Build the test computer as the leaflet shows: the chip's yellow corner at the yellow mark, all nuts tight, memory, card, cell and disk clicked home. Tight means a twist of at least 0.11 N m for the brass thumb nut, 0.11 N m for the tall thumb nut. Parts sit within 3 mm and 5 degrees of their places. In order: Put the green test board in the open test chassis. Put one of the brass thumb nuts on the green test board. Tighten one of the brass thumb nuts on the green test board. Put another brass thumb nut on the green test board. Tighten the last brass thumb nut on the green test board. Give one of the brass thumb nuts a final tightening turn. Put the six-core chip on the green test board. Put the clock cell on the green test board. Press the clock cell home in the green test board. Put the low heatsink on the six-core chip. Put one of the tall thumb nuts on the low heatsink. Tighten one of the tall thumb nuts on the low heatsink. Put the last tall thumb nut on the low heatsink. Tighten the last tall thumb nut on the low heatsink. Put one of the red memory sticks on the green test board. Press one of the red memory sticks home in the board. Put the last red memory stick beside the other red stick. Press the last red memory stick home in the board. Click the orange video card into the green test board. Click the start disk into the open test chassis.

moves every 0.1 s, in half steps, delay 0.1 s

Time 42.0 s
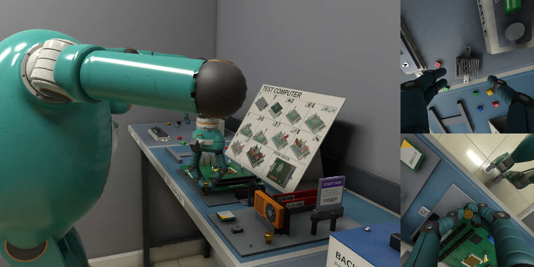C513 R507581459500600499414500552006t500487646i512508647m488513646e509514385 L500570614499600501600501503075t500547645i512454646m488454647e428506603

R498498501500600500500
R498498501500562500500
R500498502500522500500
R500498502t500509496i500495498m500492497
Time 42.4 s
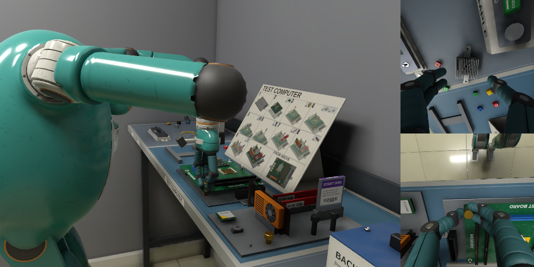C513 R506581459500600499466500594006t500487646i512508647m488513646e509515385 L500570614499600501600501503075t500547645i512454646m488454647e428506604

Rt500510496m500491497
Rt500507497i500496498m500494498
R500498502500496500500t500503499i500499499m500498499
R500498502500490500500t500499500i500501500m500501500
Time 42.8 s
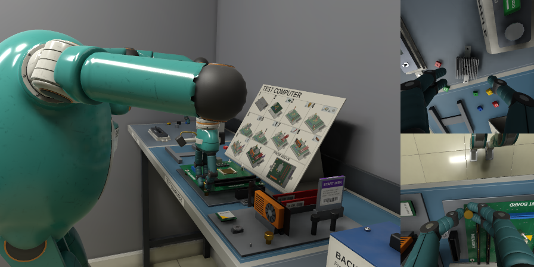C513 R506581459499600499467500594007t500487646i512509647m488513647e509515385 L500570614499600501600501503075t500547645i512454646m488454647e428506604

R500500502500474500500t500498500i500502500m500502500
R500500502502456500500t500497500i500503500m500503500
R502500500500432500500t500497500i500504500m500505500e500490500
R502500500500410502500t500496499i500508500m500504500
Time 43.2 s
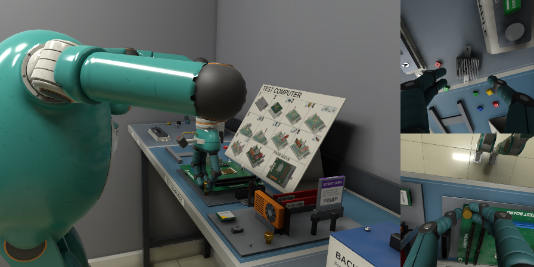C513 R506581459500600500443500582014t500483646i512511647m488516647e509514385 L500570614499600501600501503075t500547645i512454646m488454647e428506604

R502500500500398502500t500497499m500502500
R500502500500396500500t500499499
R501500502500396500500
R501498502500394502500
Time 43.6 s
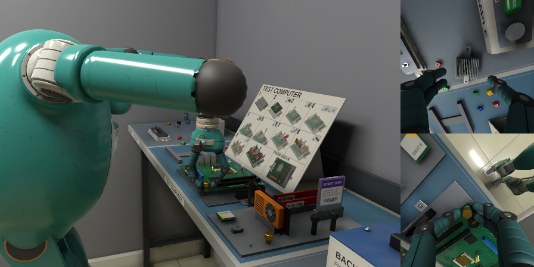C513 R507581459500600500402500520021t500480645i512518647m488519647e509513385 L500570614499600501600501503075t500547645i512454646m488454647e428507603

R500500502500396502500e503488505
R500500502500396500500
R500500502500396500500
R498500501500394500500
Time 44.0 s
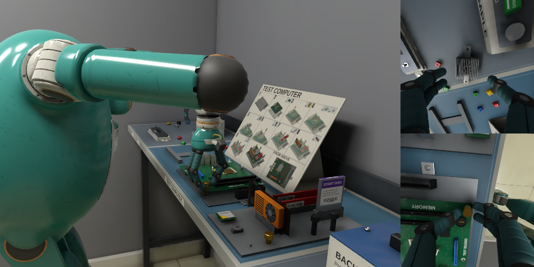C513 R507581460499600500417499444021t500480645i512518647m488519647e510511386 L500570614499600501600501503075t500547645i512454646m488454647e428507603

R498500500500396500500
R498500500500398502500
R498500501500396502500e501490502
R498500501500394500500
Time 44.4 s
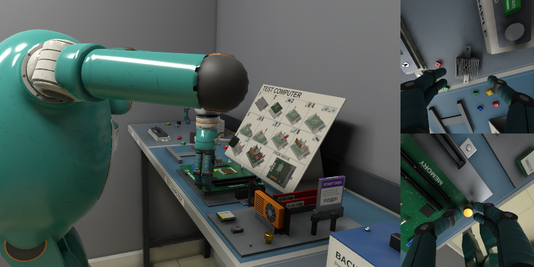C513 R506581460499600500481499402021t500480645i512518647m488519647e510511386 L500570614499600501600501503075t500547645i512454646m488454647e428506603

R500498500500396500500
R499500498500396502500
R499500498500396502500
R499500498500396500500
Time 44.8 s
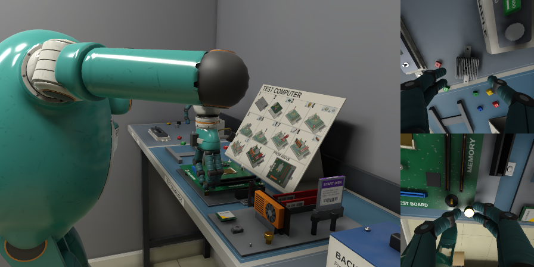C513 R506581460499600500557500418021t500480645i512518647m488519647e510510387 L500570614499600501600501503075t500547645i512454646m488454647e428506603

R499500498500396500500e500490500
R499500498500396502500
R500500500500396502500
R502500499500396500500
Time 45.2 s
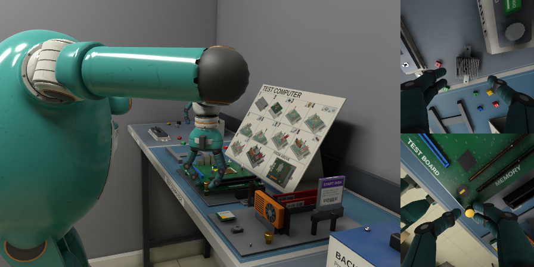C513 R505581460499600500600501493021t500480645i512518647m488519647e510508386 L500570614499600501600501503075t500547645i512454646m488454647e428506603

R500500498500396500500
R500500498500396502500e500490500
R500500498500396502500
R502498499500396500500
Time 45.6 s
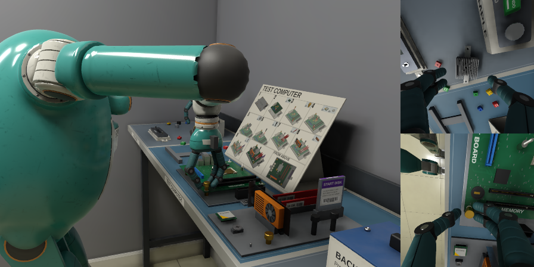C513 R506581459499600500581501559021t500480645i512518647m488519647e510507386 L500570614499600501600501503075t500547645i512454646m488454647e428506603

R502500499500396500500
R502500500500402502500
R500500500500440502500
R500500500500480500500
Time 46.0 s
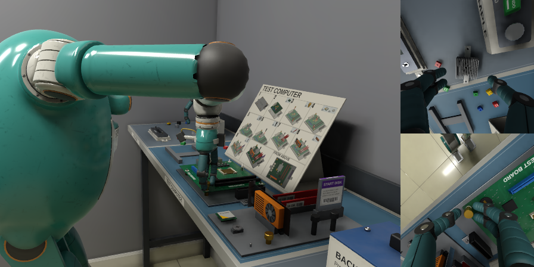C513 R506581459499600500522500598021t500480645i512518647m488519647e510507386 L500570614499600501600501503075t500547645i512454646m488454647e428506603

hold
hold
Rt500504500i500495500m500495500
hold
Rt500504500i500495500m500495500
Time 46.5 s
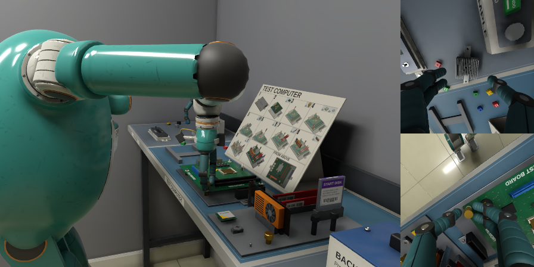C513 R506581459500600500518500598017t500482645i512516647m488517647e510507386 L500570614499600501600501503075t500547645i512454646m488454647e428506603

Rt500504500i500494500m500494500
Rt500504501i500495500m500499500
Rt500499500i500494499
Rt500502499i500498499m500496498
Rt500507497i500495498m500491497
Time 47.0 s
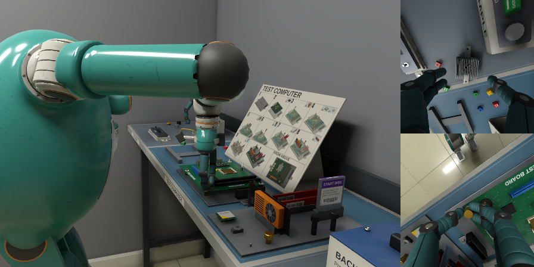C513 R506581459500600500518500598011t500485646i512511647m488514647e510507386 L500570614499600501600501503075t500547645i512454646m488454647e428506603

R500500500500508500500t500510496i500494497m500490497
R498500500500546500500e500496502
R498500500500586500500i500494497
R498500501500604500500i500494498
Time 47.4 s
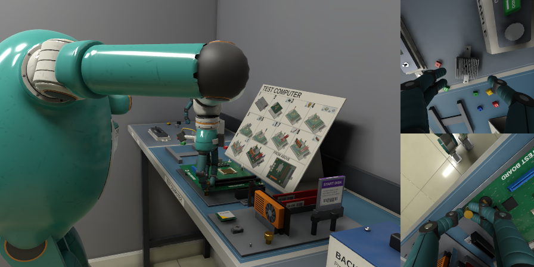C513 R506581459499600500541500591008t500487645i512510646m488513647e510506386 L500570614499600501600501503075t500547645i512454646m488454647e428506603

R498500501500608498500t500509496i500493497m500490496
R498500500500608498500t500511496i500492497m500489496
R498500500500608500500t500509496i500493497m500490496e502500500
R498500500500608500500t500510496i500492497m500488496
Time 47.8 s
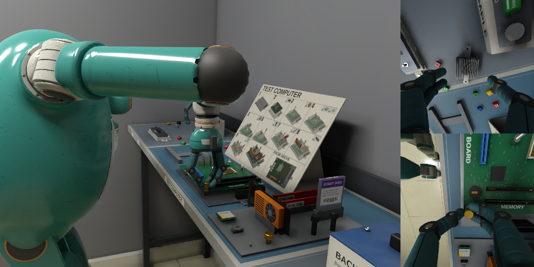C513 R506581460500600500595500533007t500487645i512510646m488513647e510508386 L500570614499600501600501503075t500547645i512454646m488454647e428506603

R498500500500610500500t500511495i500491496m500487495
R498498500500610500500
R498500500500610500500
R498500500500608500500e500500502
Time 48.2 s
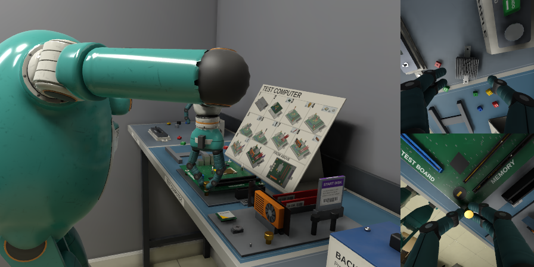C513 R506581460499600500582501443007t500487645i512510646m488513647e510509386 L500570614499600501600501503075t500547645i512454646m488454647e428506604

R498498500500608500500
R498500500500608500500
R496500499500606500500
R496498499500608500500
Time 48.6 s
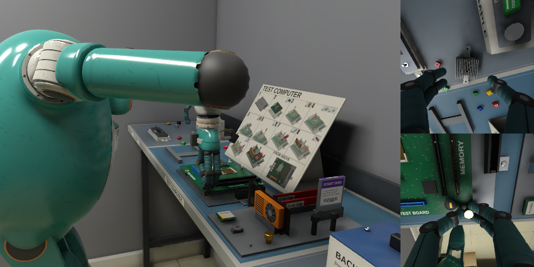C513 R507581460499600500525500403007t500487645i512510646m488513647e510510386 L500570614499600501600501503075t500547645i512454646m488454647e428506603

R496498499500608500500e500500502
R496500499500608500500
R496498501500608500500
R496498501500608500500
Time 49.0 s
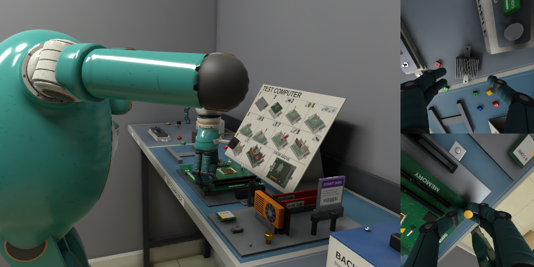C513 R507581460499600500445500416007t500487645i512509646m488512647e510511386 L500570614499600501600501503075t500547645i512454646m488454647e428506603

R496500501500608498500
R496498501500608498500i500493498m500489496e500500500
R498498501500608500500
R498498501500608500500
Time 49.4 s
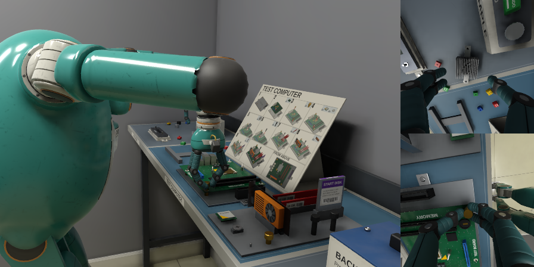C513 R507581459499600499400499494007t500486645i512509646m488512647e510512386 L500570614499600501600501503075t500547645i512454646m488454647e428507603

R498498501500606498500
R498500501500608498500e499502498
R498498501502608499500
R498498501502608499500
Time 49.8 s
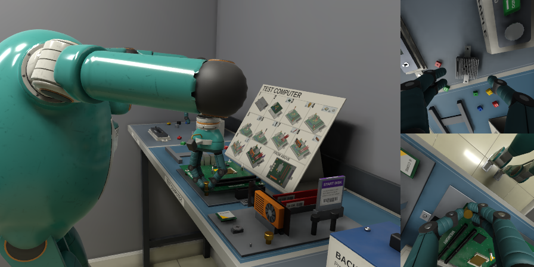C513 R507581459500600499421500561007t500486645i512509646m488512647e509513385 L500570614499600501600501503075t500547645i512454646m488454647e428506603

R498500501500600500500
R498498501500562500500
R500498500500522500500
hold
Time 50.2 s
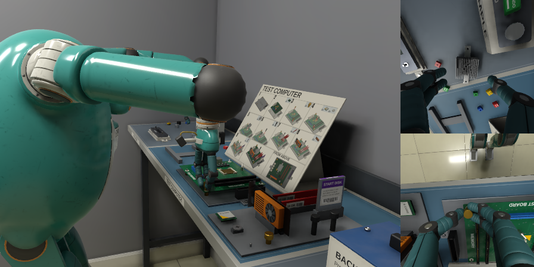C513 R506581459499600500467500595007t500486645i512508646m488512647e509515385 L500570614499600501600501503075t500547645i512454646m488454647e428506603

Rt500511495i500495497m500491496
Rt500507498i500497499m500494498
R500500500500496500500t500502499i500499499m500498499
R500500500500490500500t500499500i500501500m500501500
R500500500500474500500t500498500i500502500m500502500
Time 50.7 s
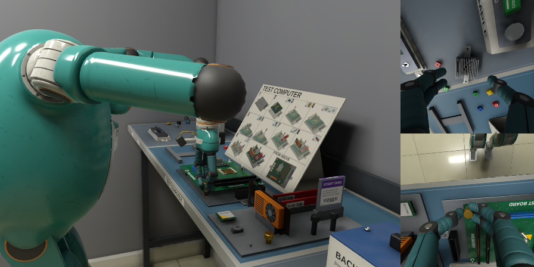C513 R506581459499600500467500594008t500486645i512509647m488512647e509515385 L500570614499600501600501503075t500547645i512454646m488454647e428506603

R500500500500456500500t500497500i500503500m500503500e503490503
R500500500500432500500t500496500i500504500m500504500
R501500502500410502500t500495500i500508500m500505500
R501498502500398502500t500498500
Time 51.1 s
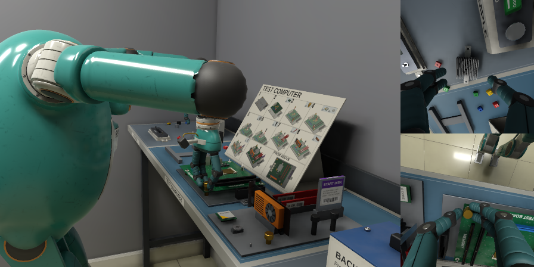C513 R506581459499600500437500578014t500482646i512512647m488515647e509513385 L500570614499600501600501503075t500547645i512454646m488454647e428507604

R500500502500394500500i500504500m500502499
R500500502500396500500
R501500502500398500500e501490504
R501500502500396502500
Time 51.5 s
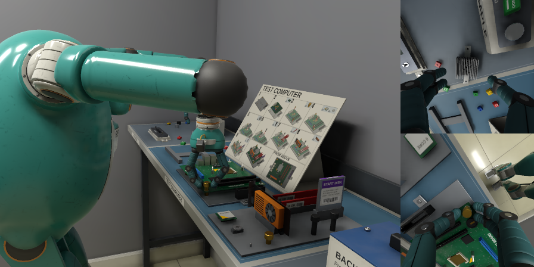C513 R507581460499600500401499511021t500480646i512518647m488519646e510513385 L500570614499600501600501503075t500547645i512454646m488454647e428507604

R500500500500396502500
R498500501500396500500
R500500502500396500500
R500500502500396500500e501490502
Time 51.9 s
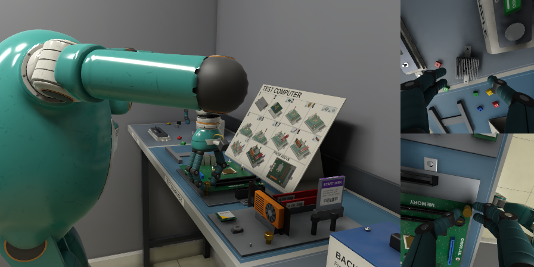C513 R507581460499600500422499437021t500480646i512518647m488519646e510512386 L500570614499600501600501503075t500547645i512454646m488454647e428507603

R498500500500396500500
R498500500500396502500
R498500500500398502500
R498500500500398500500
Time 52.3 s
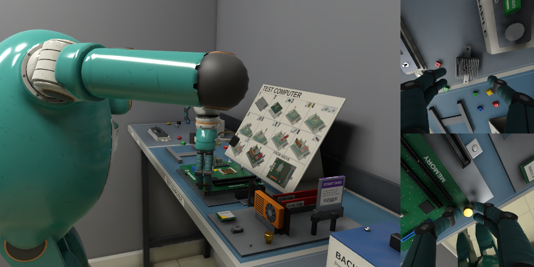C513 R506581460499600500491500400021t500480646i512518647m488519646e510510386 L500570614499600501600501503075t500547645i512454646m488454647e428506603

R498500500500396500500
R498498500500396502500e500490502
R498498500500396502500
R500500498500396500500
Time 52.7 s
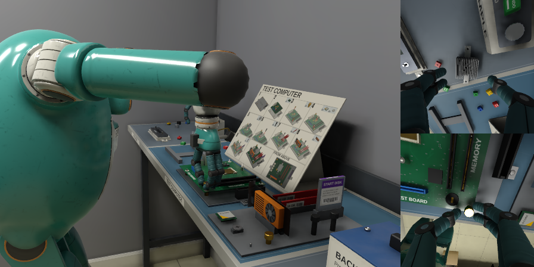C513 R506581460499600500564500423021t500480646i512518647m488519646e510509387 L500570614499600501600501503075t500547645i512454646m488454647e428506603

R499502498500396500500
R499500498500396502500
R500500498500396502500e500490500
R502500499500396502500
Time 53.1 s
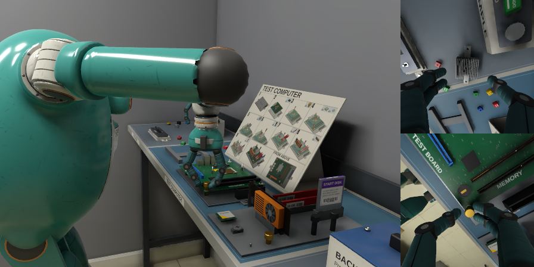C513 R505581460500600500600500492021t500480646i512518647m488519646e510509386 L500570614499600501600501503075t500547645i512454646m488454647e428506603

R500500498500396500500
R500500498500398500500
R500500498500396502500
R502500499500396502500
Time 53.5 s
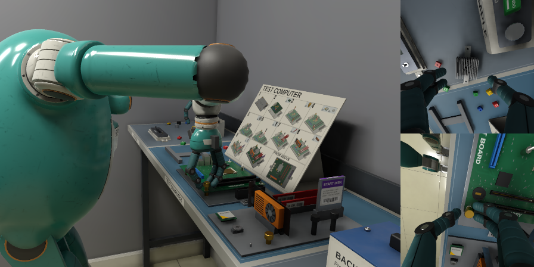C513 R506581459500600500576500565021t500480646i512518647m488519646e510507386 L500570614499600501600501503075t500547645i512454646m488454647e428506603

R502500499500402500500e502490500
R502500500500440500500
R500500500500480500500
R500498500
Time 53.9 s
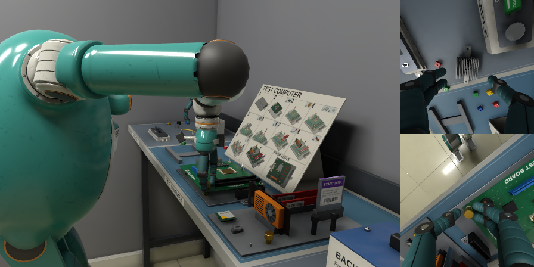C513 R506581459500600500521500598021t500480646i512518647m488519646e510506386 L500570614499600501600501503075t500547645i512454646m488454647e428507604

hold
Rt500504500i500496500m500497500
Rt500505500i500495500m500496500
Rt500505500i500495500m500496500
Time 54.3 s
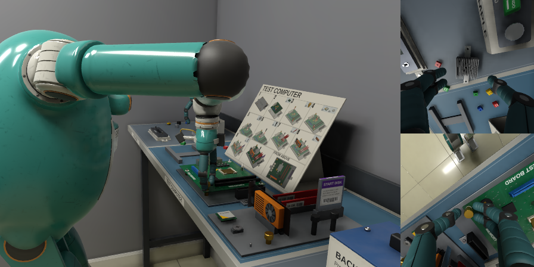C513 R506581459500600500520500598020t500481646i512518647m488518646e510506386 L500570614499600501600501503075t500547645i512454646m488454647e428507604

Rt500505500i500495500m500496500
Rt500505500i500495500m500496500
Rt500501500i500495500m500501500
Rt500502500i500499500m500499500
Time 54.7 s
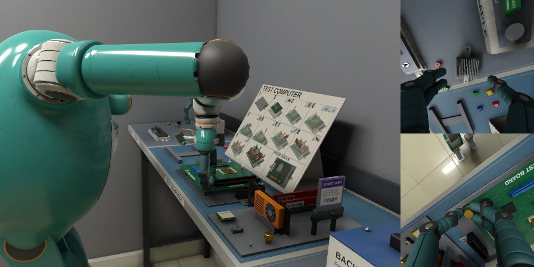C513 R506581459500600500520500598010t500486646i512512647m488515647e510506386 L500570614499600501600501503075t500547645i512454646m488454647e428507604

Rt500507497i500496498m500495498
Rt500511495i500494497m500492497
Ri500493497
R500500500500506500500m500492497
R500498502500544500500
R500498502500586500500
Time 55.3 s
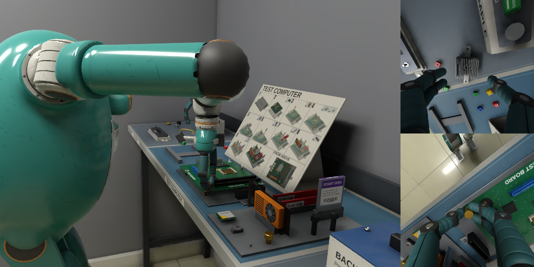C513 R506581459500600500533500594008t500488645i512510646m488514646e510506386 L500570614499600501600501503075t500547645i512454646m488454647e428507604

R500500502500606500500
R500500502500608498500
R500498502500608498500e500498502
R500500500500608500500
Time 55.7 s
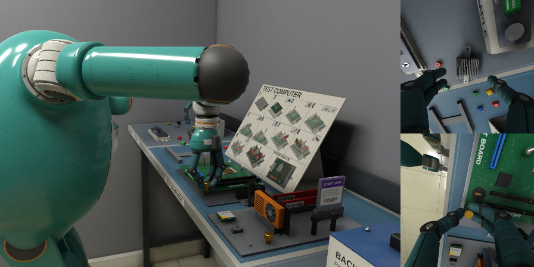C513 R506581460500600500587500550007t500488645i512510646m488514646e510508386 L500570614499600501600501503075t500547645i512454646m488454647e428507604

R500500500500608500500
R500498500500606500500t500510496i500493497m500491497
R498498500500606498500t500512495i500492497m500490497
R498500500500608498500t500513494i500491496m500489496e500500502
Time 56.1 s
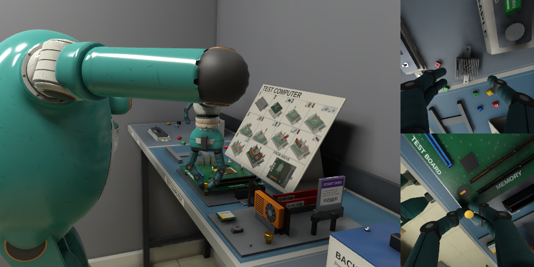C513 R506581460499600500596501471007t500488645i512510646m488514646e510509386 L500570614499600501600501503075t500547645i512454646m488454647e428506603

R498500500500608500500
R498498500500608500500t500512495
R499498498500610500500
R499500498500608500500e500502500
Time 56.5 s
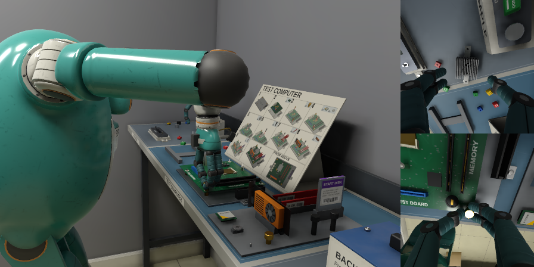C513 R507581460500600500543500410007t500488645i512510646m488514646e510509387 L500570614499600501600501503075t500547645i512454646m488454647e428506603

R496500499500606500500
R496498499500608500500
R496498499500608500500
R496498499500606500500e500502500
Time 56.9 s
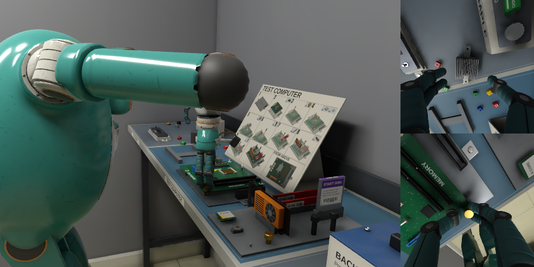C513 R507581460500600500463500407007t500488645i512510646m488514646e510511386 L500570614499600501600501503075t500547645i512454646m488454647e428506603

R494498499500606500500
R494498499500608500500
R496498499500608500500
R496498501500608500500e499502498
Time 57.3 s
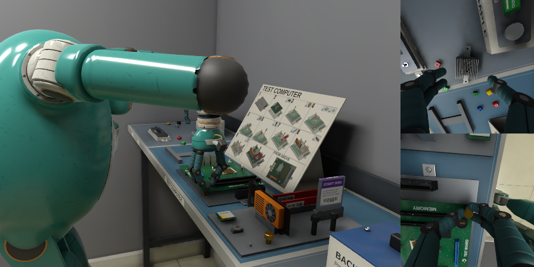C513 R507581460500600499407499463007t500487646i512509646m488513646e510512386 L500570614499600501600501503075t500547645i512454646m488454647e428506603

R496498501500606498500
R496498501500606498500
R496498501502608500500
R496498501502606500500e500502498
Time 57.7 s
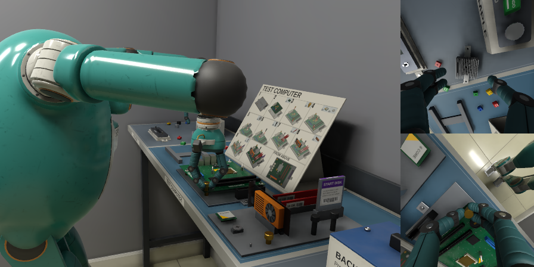C513 R507581459500600499410500543007t500487646i512509646m488513646e509513385 L500570614499600501600501503075t500547645i512454646m488454647e428506603

R496498501500608498500
R495498503500600498500
R497498503500562500500
hold
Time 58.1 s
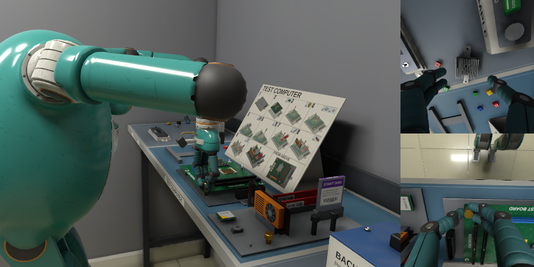C513 R506581459500600499463500593007t500487646i512509646m488513646e509514385 L500570614499600501600501503075t500547645i512454646m488454647e428506604

hold
R500498502502500500500
hold
hold
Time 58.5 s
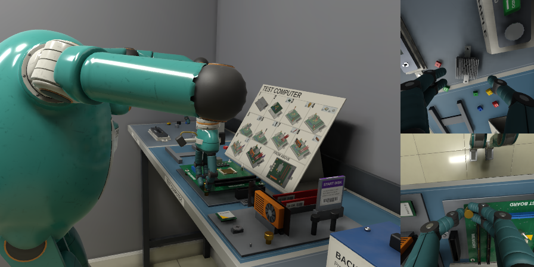C513 R506581459499600500468500595007t500487646i512509646m488513646e509515385 L500570614499600501600501503075t500547645i512454646m488454647e428506604

R500498502500494500500t500510496i500495498m500493498
R500498502500488500500t500504498i500498499m500497499
R500498502500474500500t500499500i500501500m500501500
R500498502500456500500t500498500i500502500m500502500
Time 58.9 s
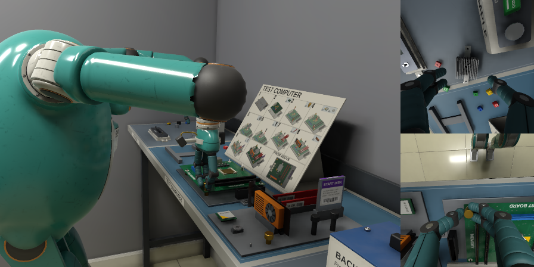C513 R506581459499600500462500592008t500486646i512510646m488514646e509515385 L500570614499600501600501503075t500547645i512454646m488454647e428506604

R500500502500430500500t500497500i500503500m500504500e501490504
R501500502500406500500t500497500i500504500m500505500
R501500502500396502500t500496499i500506500
R501502502500394502500i500505500m500501500
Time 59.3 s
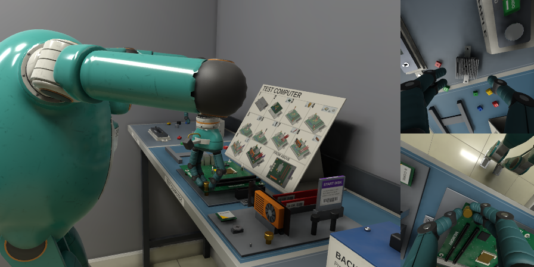C513 R507581459500600500417500555016t500482646i512513646m488518646e509513385 L500570614499600501600501503075t500547645i512454646m488454647e428506603

R501500502500394500500i500504500
R500498502500394500500e501490502
R500500502500392502500
R500500500500394502500
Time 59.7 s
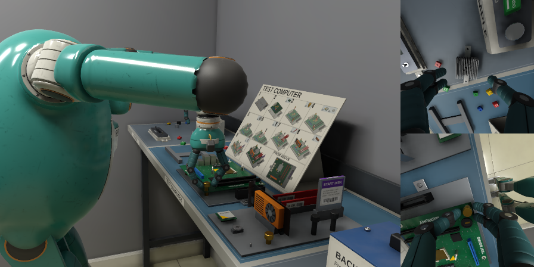C513 R507581460499600500403499478021t500480645i512518646m488518646e510512386 L500570614499600501600501503075t500547645i512454646m488454647e428506603

R500500502500394500500
R500500502500392500500
R498500501500394500500e501490502
R498500500500394500500
